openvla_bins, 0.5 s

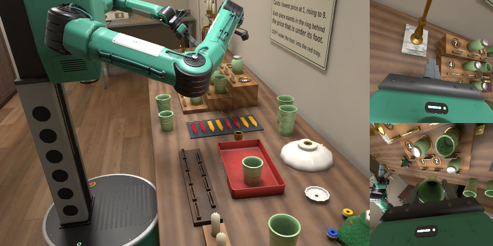R 92 -279 1241, -32 48 82, 1 86 -51, 57. L 60 -404 1592, 74 66 16, 3 20 -98, 0. Base. Camera 1313, -6 -89 -46

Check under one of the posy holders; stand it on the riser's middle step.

117 79 208 147 118 147 107 128 128 128 128 128 128 2 128 128 128
